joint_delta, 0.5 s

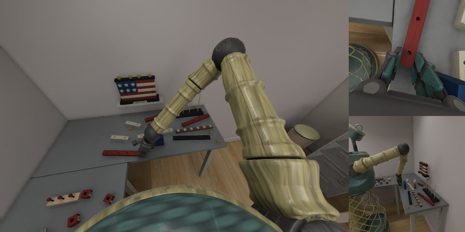R joints 112 13 43 122 -120 -23 48, 549 113 30, 10 41 -91, 97 -23 1, 30. Torso joints 675. Base. Head -12 44. Camera 131 -17 727, 71 -15 -69, -20 -98 0

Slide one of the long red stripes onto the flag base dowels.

R537496498512538514487470 B500500500
